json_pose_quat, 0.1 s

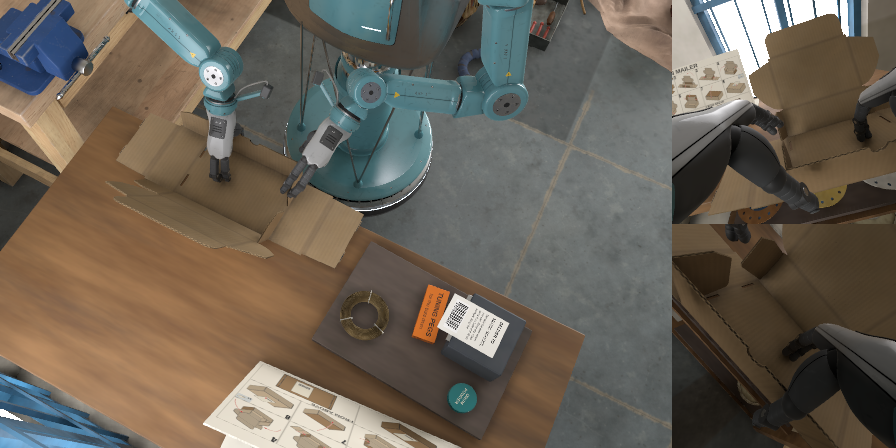R 444 -124 26, -18 1 -98, 97 18 -17, 87, tips 16 -4 124, 21 98 125, 5 99 124. L 433 28 82, 30 -41 -86, -95 -20 -23, 96, tips 15 12 123, 21 -107 124, 4 -106 125. Base. Camera 952 346 1252, -35 -15 -92, -46 89 3
{"right": {"position": [0.444, -0.124, 0.026], "rotation": [0.070, -0.639, -0.764, 0.054], "gripper": 0.087, "thumb": [0.016, -0.004, 0.124], "index": [0.021, 0.098, 0.125], "middle": [0.005, 0.099, 0.124]}, "left": {"position": [0.433, 0.028, 0.082], "rotation": [0.061, 0.732, -0.629, 0.256], "gripper": 0.096, "thumb": [0.015, 0.012, 0.123], "index": [0.021, -0.107, 0.124], "middle": [0.004, -0.106, 0.125]}, "base": [0.000, 0.000, 0.000]}

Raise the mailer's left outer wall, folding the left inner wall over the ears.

{"right": {"position": [0.440, -0.125, 0.017], "rotation": [0.084, -0.638, -0.762, 0.067], "gripper": 0.085, "thumb": [0.015, -0.003, 0.124], "index": [0.021, 0.097, 0.125], "middle": [0.005, 0.097, 0.126]}, "left": {"position": [0.434, 0.037, 0.098], "rotation": [0.059, 0.733, -0.626, 0.259], "thumb": [0.016, 0.012, 0.123]}}
